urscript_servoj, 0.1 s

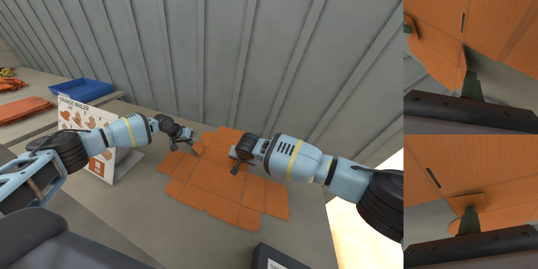R joints 108 11 -100 72 59 -65 77, 645 -36 23, 44 -1 -90, 9 99 4, 0. L joints 99 41 -83 74 92 -47 26, 669 211 44, 37 -46 -81, 10 89 -45, 0. Torso joints 400. Base. Camera 196 24 534, 74 22 -64, 28 -96 0
servoj([1.8773, 0.1876, -1.7515, 1.2527, 1.0319, -1.1430, 1.3446]) # right
rq_move(255) # right
servoj([1.7201, 0.7113, -1.4516, 1.2896, 1.6026, -0.8186, 0.4600]) # left
rq_move(255) # left
set_torso([0.400])
set_base([0.000, 0.000, 0.0000])

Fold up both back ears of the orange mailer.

servoj([1.8676, 0.1855, -1.7527, 1.2417, 1.0372, -1.1311, 1.3372]) # right
servoj([1.7558, 0.6743, -1.4894, 1.3284, 1.5719, -0.7996, 0.5641]) # left
set_torso([0.399])
set_base([0.000, 0.000, 0.0004])
